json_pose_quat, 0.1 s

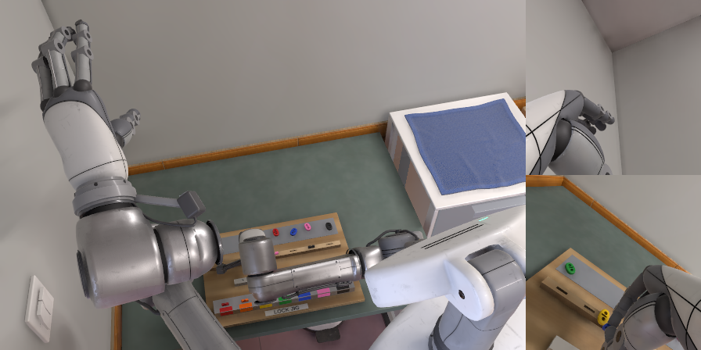R 605 -67 54, 1 0 -100, 84 -54 1, 0, tips 18 43 122, 20 58 123, 7 47 72, -11 44 64. L 504 148 852, 76 -62 -17, -35 -19 -92, 104, tips 9 10 133, 25 -112 135, 6 -113 135, -11 -113 131. Base. Camera -7 313 1235, 52 -39 -76, -66 -75 -8
{"right": {"position": [0.605, -0.067, 0.054], "rotation": [0.001, 0.877, 0.480, 0.003], "gripper": 0.000, "thumb": [0.018, 0.043, 0.122], "index": [0.020, 0.058, 0.123], "middle": [0.007, 0.047, 0.072], "ring": [-0.011, 0.044, 0.064]}, "left": {"position": [0.504, 0.148, 0.852], "rotation": [0.163, -0.452, 0.616, -0.624], "gripper": 0.104, "thumb": [0.009, 0.010, 0.133], "index": [0.025, -0.112, 0.135], "middle": [0.006, -0.113, 0.135], "ring": [-0.011, -0.113, 0.131]}, "base": [0.000, 0.000, 0.000]}

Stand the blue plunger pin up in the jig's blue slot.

{"right": {"position": [0.553, -0.085, 0.054], "rotation": [0.000, 0.882, 0.472, 0.001], "thumb": [0.018, 0.047, 0.121], "index": [0.020, 0.055, 0.121], "middle": [0.007, 0.048, 0.070], "ring": [-0.011, 0.045, 0.062]}, "left": {"rotation": [0.164, -0.452, 0.617, -0.624]}}
